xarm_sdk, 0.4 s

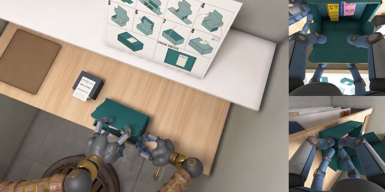R 538 -325 83, 8 81 -58, 70 37 61, 21, tips 0 -21 179, 20 -2 179, -2 19 178, -21 -1 179. L 541 -209 237, 66 -5 -75, -48 74 -48, 82, tips 0 50 179, 51 0 179, 0 -51 179, -51 0 178. Base. Camera 534 -343 1134, 21 8 -97, 35 -94 0
right.set_servo_cartesian([538.5, -325.2, 83.4, 133.5, -32.4, 147.6])
right.set_gripper_position(89)
right.move_thumb(0.0, -21.4, 179.0)
right.move_index(20.0, -1.7, 178.9)
right.move_middle(-1.9, 18.7, 178.2)
right.move_ring(-20.7, -0.7, 179.0)
left.set_servo_cartesian([540.8, -208.9, 236.8, -147.5, 27.7, -130.7])
left.set_gripper_position(356)
left.move_thumb(0.0, 50.5, 179.2)
left.move_index(50.8, 0.2, 178.5)
left.move_middle(0.3, -50.9, 179.0)
left.move_ring(-50.7, 0.1, 178.4)
base.move(0.0, 0.0, 0.0)

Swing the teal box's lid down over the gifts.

right.set_servo_cartesian([571.3, -347.4, 125.2, 133.6, -22.3, 155.7])
right.set_gripper_position(324)
right.move_thumb(0.0, -49.2, 179.0)
right.move_index(49.3, -1.2, 179.1)
right.move_middle(-1.0, 49.5, 178.8)
right.move_ring(-49.3, -0.5, 179.1)
left.set_servo_cartesian([514.7, -205.3, 213.4, -146.3, 28.7, -130.1])
left.set_gripper_position(349)
left.move_index(50.6, 0.3, 178.4)
left.move_middle(0.9, -49.4, 178.8)
left.move_ring(-50.4, 0.2, 179.3)
base.move(0.0, -0.1, 0.0)
